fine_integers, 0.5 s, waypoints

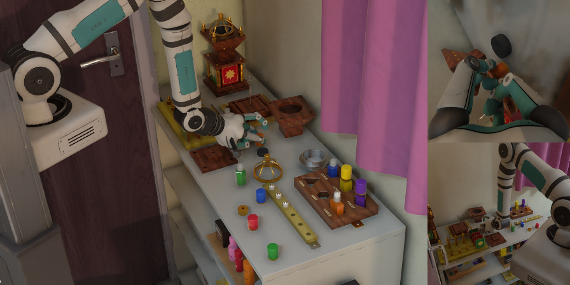R 617 -170 22, 76 -26 -59, 14 96 -25, 23, tips 0 -21 147, -22 7 87, -9 -14 111, -12 17 147, -39 -13 146. Base. Camera -594 -1286 1115, 57 61 -55, 69 -72 -8
61701,-17045,2213,221,22271,-3573,2335,0,-2096,14699,-2152,732,8718,-941,-1408,11143,-1227,1720,14665,-3868,-1299,14645,0,0,0

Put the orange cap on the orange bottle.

61686,-17036,2233,220,22271,-3573,1972,0,-1525,14320,-2013,655,9335,-1150,-1644,10477,-1116,1403,14679,-3862,-1301,14640,3,1,0
